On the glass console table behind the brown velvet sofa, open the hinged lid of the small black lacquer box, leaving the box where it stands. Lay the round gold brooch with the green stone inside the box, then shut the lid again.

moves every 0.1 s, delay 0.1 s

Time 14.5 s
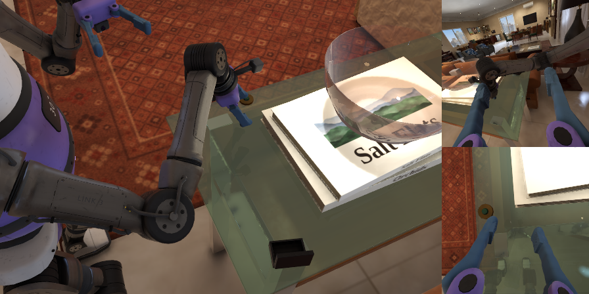C553 R515676421542590516510513401065e476650337 L451621412564512424424498435100e381683475

R498502542489499500500e505467550
R498502532492499501500e499476539
R499502517e498488521
R499501505500499500500
hold
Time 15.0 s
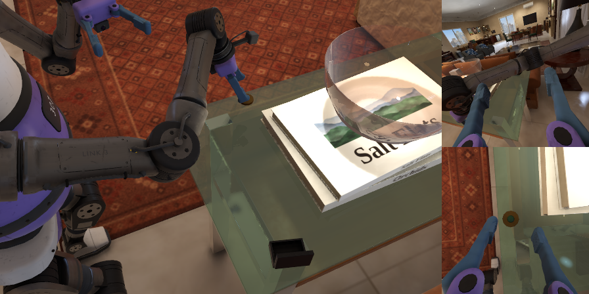C553 R514676435542591504511499401065e476639355 L451621412564512424424498435100e381683475

hold
R503508503500501500493
R506515505500503501500
R508521506501504501500
R509524507501503500500
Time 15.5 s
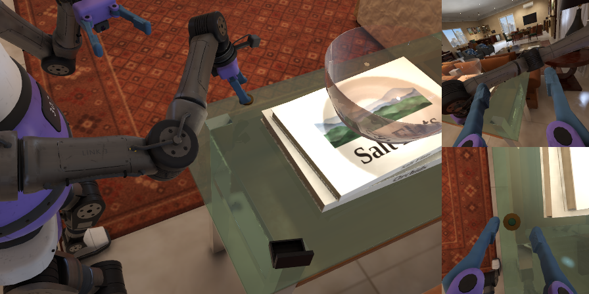C553 R516682437541591503508500400058e475640357 L451621412564512424424498435100e381683475

R507520504
R505511502
R503505500
hold
R500501500500501500500
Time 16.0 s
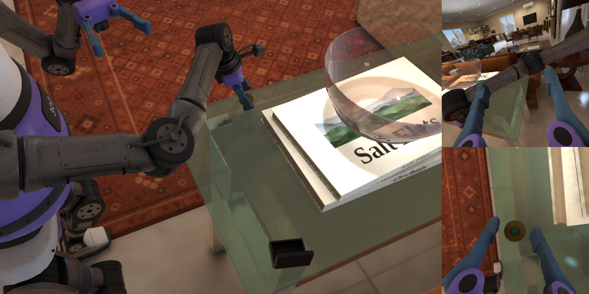C553 R519688438541591503507500400058e473642359 L451621412564512424424498435100e381683475

R500501500500501500475
hold
hold
hold
hold
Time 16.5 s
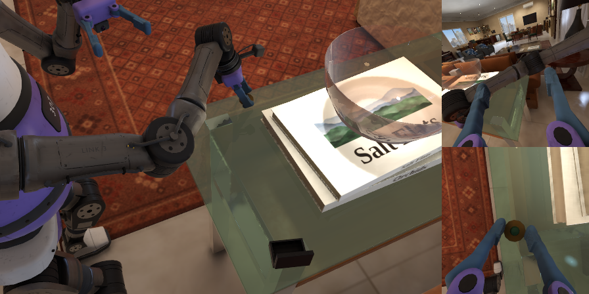C553 R518688438541591503506500400037e473642360 L451621412564512424424498435100e381683475

hold
R501501500500500500494
hold
hold
R501489498501503500500
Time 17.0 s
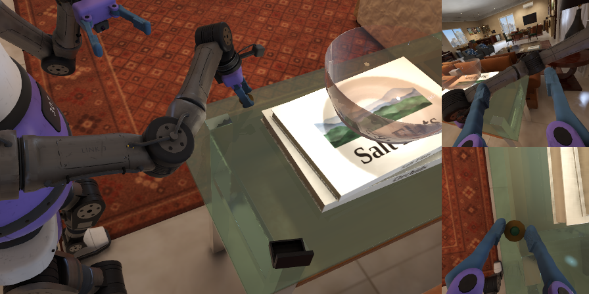C553 R519688438541591503506500400037e473642360 L451621412564512424424498435100e381683475

R502477494502507499500
R502466490502510498500
R502462485502513498500e510481492
R505468474502516498500e513481483
R507479464502518498500e514483474
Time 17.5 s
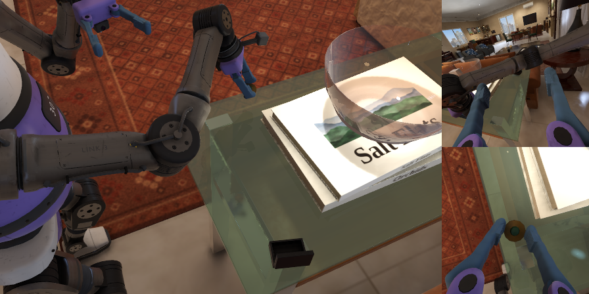C553 R520671430545589498485505401037e478634354 L451621412564512424424498435100e381683475

R508489457502518498500e512490468
R508494454502518498500e510492464
R508498453503518498500e508495464
R508497452503518498500e506494463
R508497451502519498500e505490465
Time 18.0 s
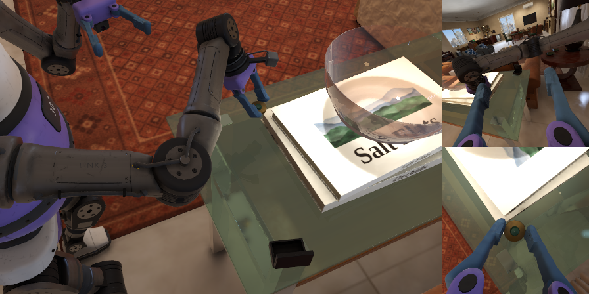C553 R524668405546588487453512413037e483630334 L451621412564512424424498435100e381683475

R509497452502519498500
R508498452503518498500
R508498451503518498500e499492465
R508498451502519498500e498489466
R508497452502519498500
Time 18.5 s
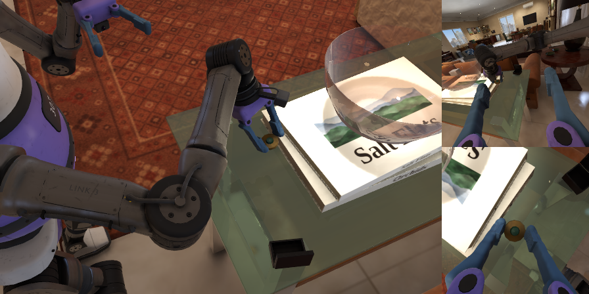C553 R529666378543587476426519436037e483626314 L451621412564512424424498435100e381683475

R508497452503518498500
R508497452503518498500
R507499452503518497500
R507501453502519497500
R507507456502519498500
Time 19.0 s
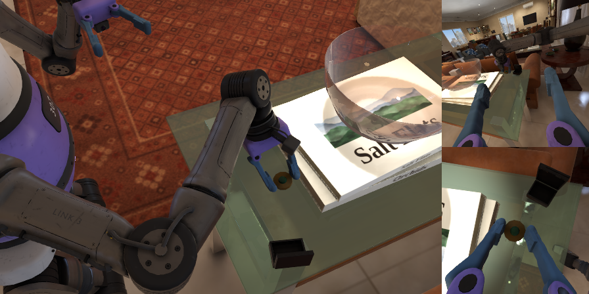C553 R533665351537587467409526467037e479626297 L451621412564512424424498435100e381683475

R506514459502518498500
R505516468502514498500
R503514478502510498500
R501509489501506499500
R500503496
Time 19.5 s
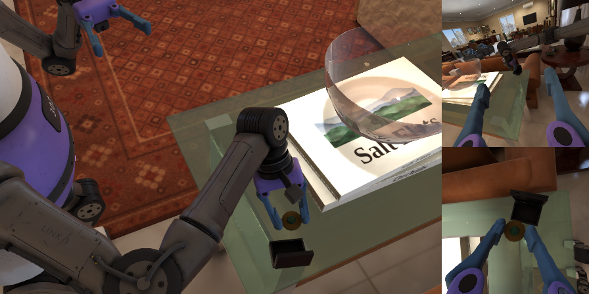C553 R535673336531587462405530490037e475628290 L451621412564512424424498435100e381683475

hold
hold
R501503495
R502506489
R502510484500499500500
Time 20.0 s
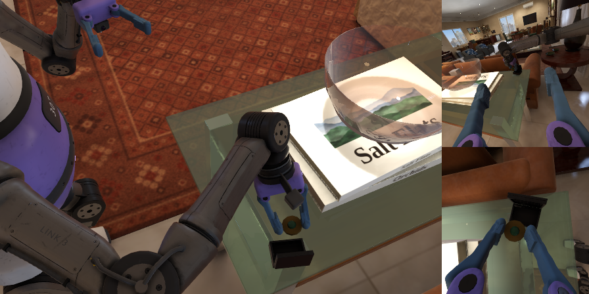C553 R536674333531587461405530490037e474629288 L451621412564512424424498435100e381683475

R502512482
R501515485
R501516490
R501515495
R500512498
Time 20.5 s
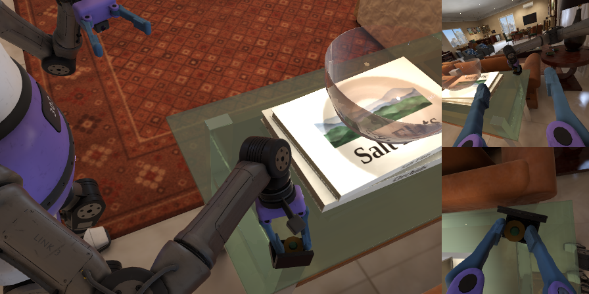C553 R537682326531587462405530489037e471630284 L451621412564512424424498435100e381683475

R499509500
R500506500
R501503500
R500501500
hold
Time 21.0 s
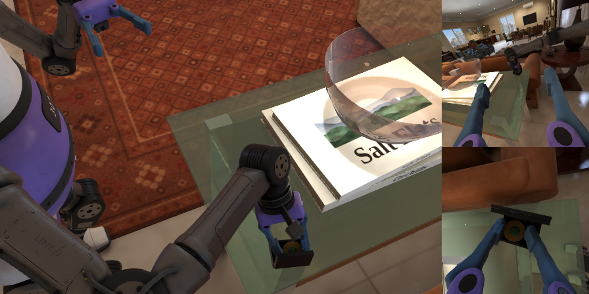C553 R537685326531587462405530489037e470631284 L451621412564512424424498435100e381683475

hold
R500500500500500500510
R500500500500500500505
hold
hold
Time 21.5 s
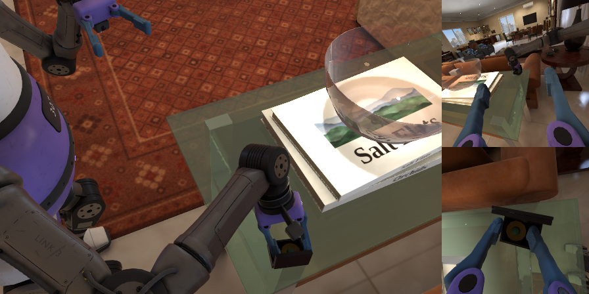C553 R536685326531587462405530489042e470631284 L451621412564512424424498435100e381683475

R500499500
R499495501
R499489502
R498484503500500501500e503491501
R497481503500500504500
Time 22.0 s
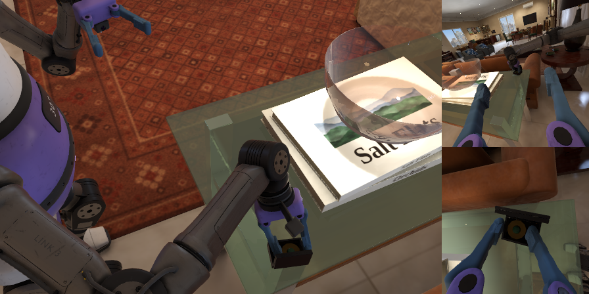C553 R536680327531587462405529489042e471629284 L451621412564512424424498435100e381683475

R498478500502499508500
R499477497503499512500
R499480494503500514500
R499483494504500514500
R500486494504499512500
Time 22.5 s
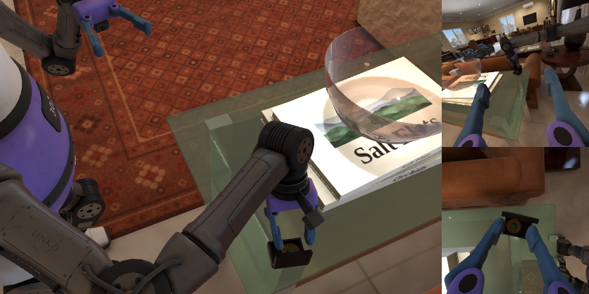C553 R535669325512594467401509489042e473625286 L451621412564512424424498435100e381683475

R500490494503499510500
R500495497
hold
R500500500
hold
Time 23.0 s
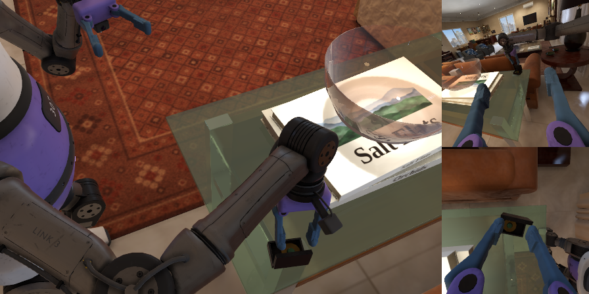C553 R535666324504595470401500488042e474623287 L451621412564512424424498435100e381683475

R500500498500500500490
R501500490
R502501481501499500500
R502508476502499501500
R501514479502499501500
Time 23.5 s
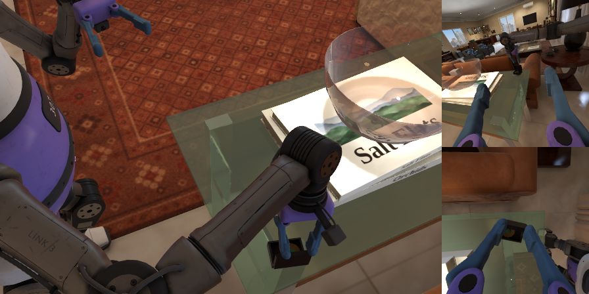C553 R536668317503596471401499487032e472623283 L451621412564512424424498435100e381683475

R500514495500499500500
R498511512498499499500
R497507519496500499500
R497505520495500499500
R498506519495500499500
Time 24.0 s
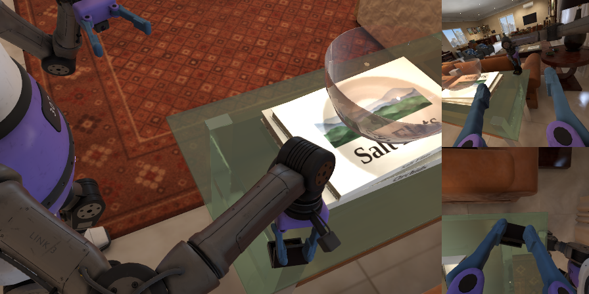C553 R535673321504594467401500487032e473626286 L451621412564512424424498435100e381683475

R498509518495500499500
R498513516495500500500
R498515513495500500500
R499513507496500499500
R500509503498500499500
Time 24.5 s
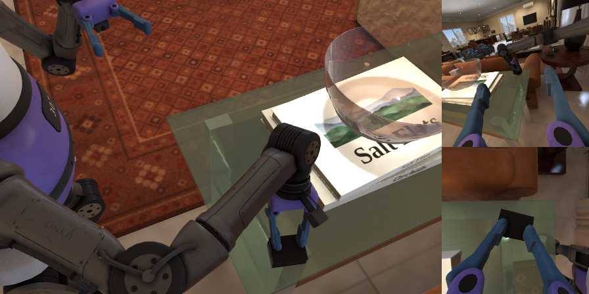C553 R534680329505591458401500487032e476629293 L451621412564512424424498435100e381683475

R500505500499500500500
hold
hold
R500492500
R500483502500500500540
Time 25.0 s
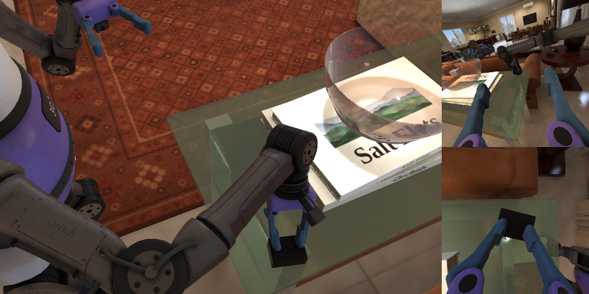C553 R534680329505590457401500487032e476629294 L451621412564512424424498435100e381683475

R499477510500500500540e504489504
R497475518500500500540e507481508
R496475524500500500540e509478513
R497477525500500500540e510478517
R497481523500500501540e508481516
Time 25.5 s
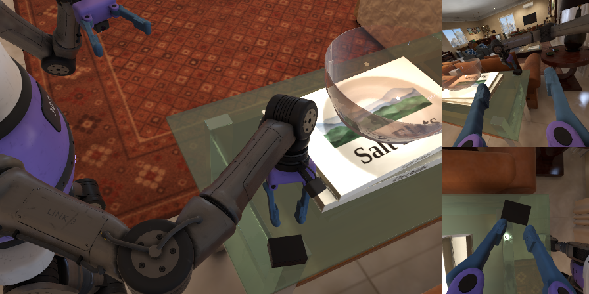C553 R532666339506590457401500486038e480619299 L451621412564512424424498435100e380683475

R498484518500500501540e505485512
R499491510500500500539e503491507
Re501496502
hold
hold
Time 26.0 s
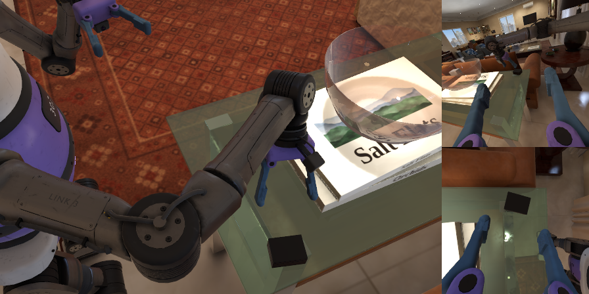C553 R532662344506590457401500487100e482615303 L451621412564512424424498435100e381683475

hold
hold
hold
hold
hold
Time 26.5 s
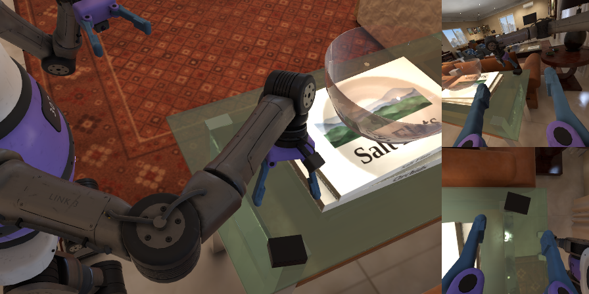C553 R532662344506590457401500487100e482615303 L451621412564512424424498435100e381683475

hold
hold
hold
hold
hold
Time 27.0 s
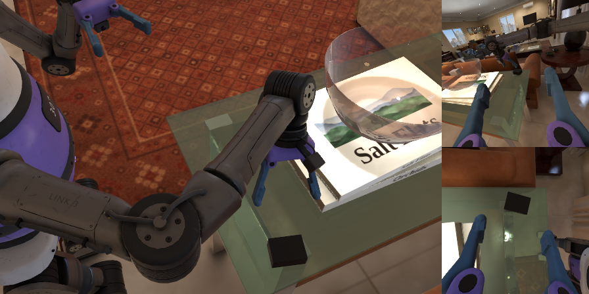C553 R532662344506590457401500487100e482615302 L451621412564512424424498435100e381683475

hold
hold
hold
hold
hold
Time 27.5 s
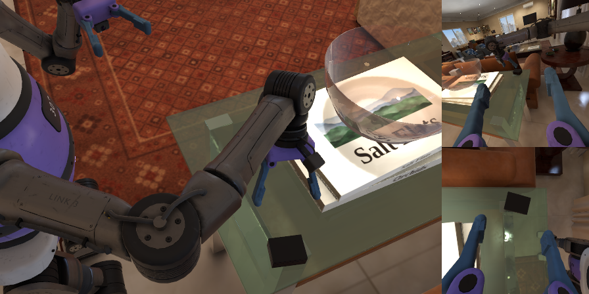C553 R532662344506590457401500487100e482615302 L451621412564512424424498435100e381683475

done
